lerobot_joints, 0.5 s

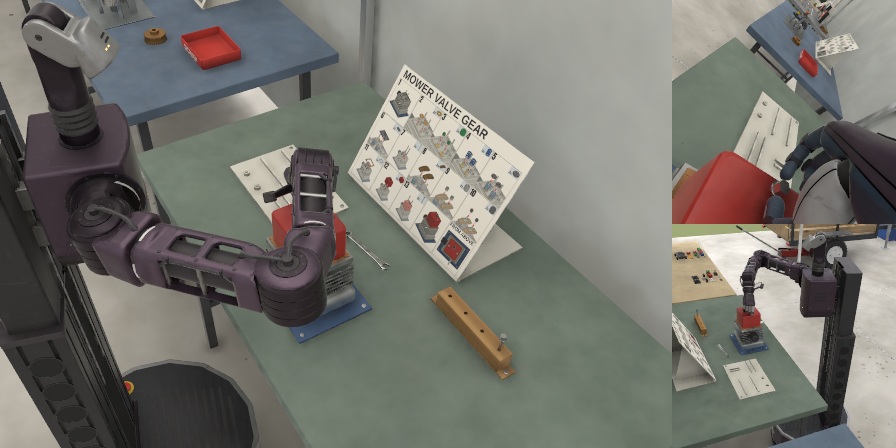R joints 98 44 -96 121 103 -48 -21, 399 -6 209, 9 4 -99, -5 100 4, 10, tips 16 23 90, 16 53 92, 5 37 55, -8 35 49, -18 35 44. Torso joints 655. Base. Camera 209 -927 1080, 20 68 -70, 96 -27 1
{"j1.pos": 97.9, "j2.pos": 43.7, "j3.pos": -95.8, "j4.pos": 120.7, "j5.pos": 102.9, "j6.pos": -48.2, "j7.pos": -21.4, "grip.pos": 12, "thumb_x.pos": 16.0, "thumb_y.pos": 23.2, "thumb_z.pos": 90.5, "index_x.pos": 16.3, "index_y.pos": 53.4, "index_z.pos": 91.9, "middle_x.pos": 5.4, "middle_y.pos": 37.2, "middle_z.pos": 54.7, "ring_x.pos": -8.4, "ring_y.pos": 35.0, "ring_z.pos": 48.7, "little_x.pos": -18.4, "little_y.pos": 34.6, "little_z.pos": 43.8, "t1.pos": 654.6, "forward.pos": 0.0, "left.pos": 0.0, "turn_left.pos": 0.0}

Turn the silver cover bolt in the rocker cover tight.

{"j1.pos": 98.3, "j2.pos": 41.7, "j3.pos": -95.2, "j4.pos": 117.3, "j5.pos": 108.5, "j6.pos": -52.8, "j7.pos": -22.3, "grip.pos": 1, "thumb_x.pos": 14.3, "thumb_y.pos": 29.7, "thumb_z.pos": 90.5, "index_x.pos": 15.5, "index_y.pos": 48.8, "index_z.pos": 91.9, "middle_x.pos": 5.4, "middle_y.pos": 36.3, "middle_z.pos": 62.0, "ring_x.pos": -8.3, "ring_y.pos": 34.0, "ring_z.pos": 54.7, "little_x.pos": -17.5, "little_y.pos": 32.7, "little_z.pos": 48.8, "t1.pos": 654.6, "forward.pos": 0.0, "left.pos": 0.0, "turn_left.pos": 0.0}
